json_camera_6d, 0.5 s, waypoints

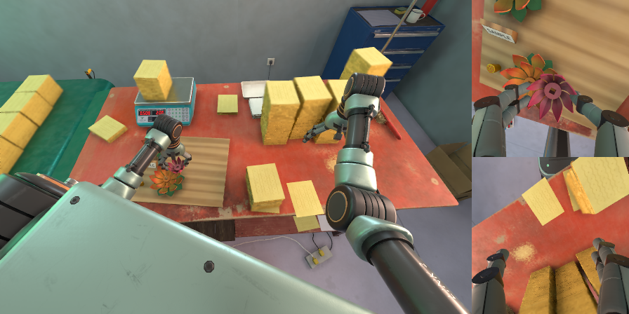R 330 -49 681, 0 55 84, -92 -32 21, 126, tips 0 -75 146, 12 74 147, -12 74 147. L -257 34 804, -15 56 81, 96 -11 25, 60, tips 0 39 145, 12 -37 147, -12 -37 147. Base. Camera 1607, 0 -55 -84
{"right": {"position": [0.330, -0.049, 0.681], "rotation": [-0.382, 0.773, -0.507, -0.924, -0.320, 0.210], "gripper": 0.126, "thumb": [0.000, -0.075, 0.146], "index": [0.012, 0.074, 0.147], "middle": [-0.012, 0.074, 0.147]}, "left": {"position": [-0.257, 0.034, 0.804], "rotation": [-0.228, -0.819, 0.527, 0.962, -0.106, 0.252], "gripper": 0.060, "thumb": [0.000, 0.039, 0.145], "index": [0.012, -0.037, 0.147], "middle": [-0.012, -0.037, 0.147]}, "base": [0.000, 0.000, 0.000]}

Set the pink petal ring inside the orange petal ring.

{"right": {"position": [0.330, -0.049, 0.681], "rotation": [-0.382, 0.774, -0.505, -0.924, -0.319, 0.210], "gripper": 0.126, "thumb": [0.000, -0.075, 0.146], "index": [0.012, 0.074, 0.147], "middle": [-0.012, 0.074, 0.147]}, "left": {"position": [-0.316, 0.058, 0.792], "rotation": [-0.313, -0.795, 0.519, 0.939, -0.175, 0.298], "gripper": 0.045, "thumb": [0.000, 0.026, 0.144], "index": [0.012, -0.028, 0.145], "middle": [-0.012, -0.028, 0.145]}, "base": [0.000, 0.000, 0.000]}
